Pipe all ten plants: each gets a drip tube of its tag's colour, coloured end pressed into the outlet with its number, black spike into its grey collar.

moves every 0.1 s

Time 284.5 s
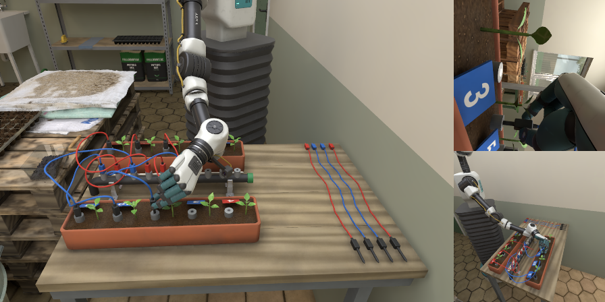C533 R461623381419552472520479404003t511534625i516558626m506546563r490543556l478542551e476579491

R497494501507499481500t500495500i499504500
R495493501509498476500t502495499i499506499m500498504r500498504l500499504
R496492501510498474500t503497500i499504500m500499504l500499503
R496492501511498473500t503500500i500502500m500500506r500498507l501498506
R496491500511498472500m500500503l500500503
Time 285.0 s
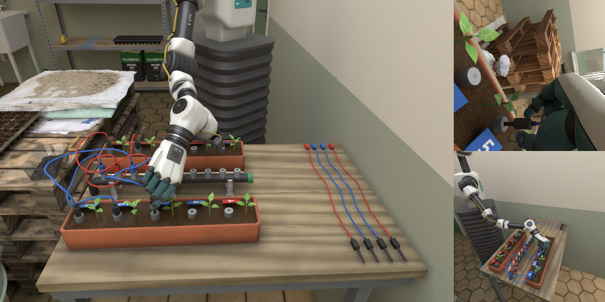C533 R460621381450585482516488402009t514530624i515564626m506544568r490541561l478540555e465578492

R495489500511497471500m500498505l500500503
R495488500511497470500m500499505r500500502l500500502
R495488500511498471500t501500500m500500505r500500502
R496489500510498475500m500500502r500500502
R497492501507499482500m500500501l501500501
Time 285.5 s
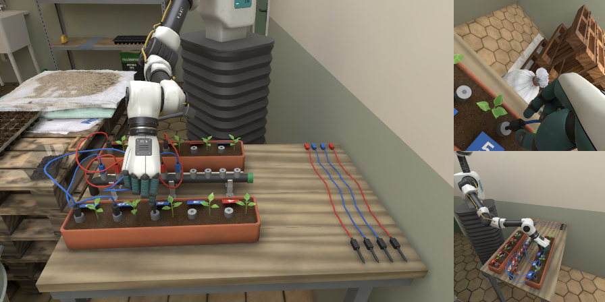C533 R459617380495600498518499402008t515531624i516564626m506543574r490541565l478540558e451568486

R499495501504499490500i500499500m500500501r500499501
hold
R501498502l500499501
hold
hold
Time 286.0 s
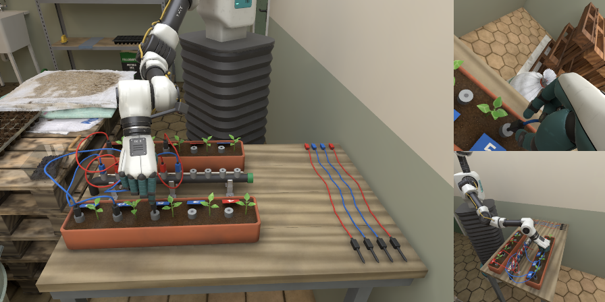C533 R459617380500600500518500402007t515531624i516563626m506543574r490540566l478539559e449565485

Rm500501500
R501498502500499500500t500505500i500493500
R501497502500495500500
R500497502500492500500t500505500
R500497501499492500500t500501500i501496499
R500498501499494500500t501507498i502490497m500499499l501500499
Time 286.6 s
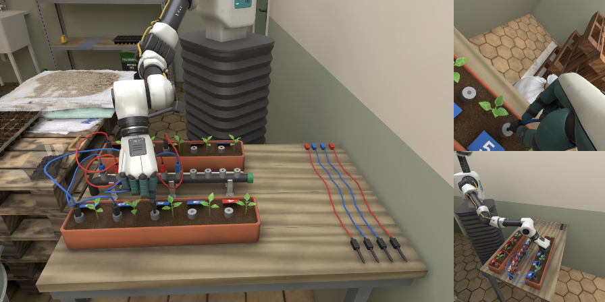C533 R459617380500600500527500404000t515536624i516556626m506544574r490540566l478539560e449564484

R500499502500497500500t500502500i500500499m500499500l501500500
R501500502
R501500503i499503500
R500503503t500501500i499500500
R500506503t501510497i502491497m500500499r500501499l500501499
